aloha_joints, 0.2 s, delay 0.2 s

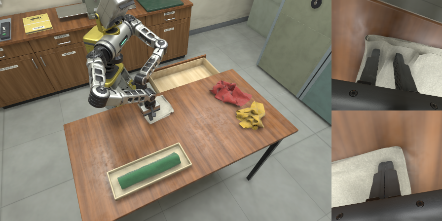R joints 97 62 -123 115 -99 64 97, 372 -281 815, 0 0 -100, -68 -73 0, 0. L joints 76 -19 -102 80 -104 79 -121, 287 -183 816, 3 -4 -100, 68 73 -1, 24. Torso joints 390. Base. Camera 692 -1032 1845, -18 62 -76, 96 29 1
[1.334, -0.332, -1.778, 1.394, -1.812, 1.375, -2.120, 0.22, 1.695, 1.081, -2.151, 2.003, -1.725, 1.124, 1.690, 0.00, 0.390, 0.000, 0.000, 0.000]

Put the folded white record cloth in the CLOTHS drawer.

[1.393, -0.320, -1.720, 1.437, -1.768, 1.427, -2.110, 0.25, 1.749, 1.113, -2.119, 2.039, -1.680, 1.194, 1.675, 0.09, 0.389, 0.000, 0.000, 0.000]
